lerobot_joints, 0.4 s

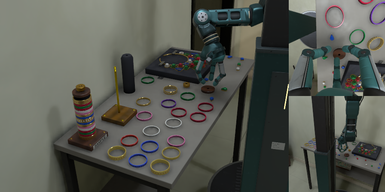R joints -104 6 83 31 -112 53, -43 274 76, -2 6 -100, 56 83 4, 35, tips 0 -26 152, 22 13 152, -22 13 152. Torso joints 830. Base. Camera -1338 158 739, 83 25 -49, 26 -96 -5
{"j1.pos": -103.9, "j2.pos": 5.7, "j3.pos": 83.2, "j4.pos": 31.1, "j5.pos": -111.9, "j6.pos": 52.7, "grip.pos": 24, "thumb_x.pos": 0.0, "thumb_y.pos": -25.7, "thumb_z.pos": 152.4, "index_x.pos": 22.3, "index_y.pos": 12.9, "index_z.pos": 152.5, "middle_x.pos": -22.2, "middle_y.pos": 12.8, "middle_z.pos": 152.3, "t1.pos": 830.2, "forward.pos": 0.0, "left.pos": 0.0, "turn_left.pos": 0.0}

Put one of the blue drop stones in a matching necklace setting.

{"j1.pos": -111.0, "j2.pos": 10.4, "j3.pos": 71.0, "j4.pos": 27.7, "j5.pos": -110.8, "j6.pos": 45.9, "grip.pos": 24, "thumb_x.pos": 0.0, "thumb_y.pos": -25.4, "thumb_z.pos": 152.4, "index_x.pos": 22.3, "index_y.pos": 12.5, "index_z.pos": 152.1, "middle_x.pos": -22.2, "middle_y.pos": 12.9, "middle_z.pos": 152.1, "t1.pos": 830.2, "forward.pos": 0.0, "left.pos": 0.0, "turn_left.pos": 0.0}
